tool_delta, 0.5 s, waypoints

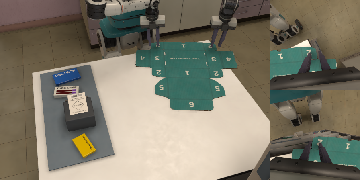R 102 1007 1307, 8 100 -1, 100 -8 -3, 32. L 449 1007 1297, -8 100 1, 100 8 -3, 32. Base. Camera 1030, 0 73 68, 100 0 0

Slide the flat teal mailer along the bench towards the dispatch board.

R498496504494500500500 L498499510 B500500500
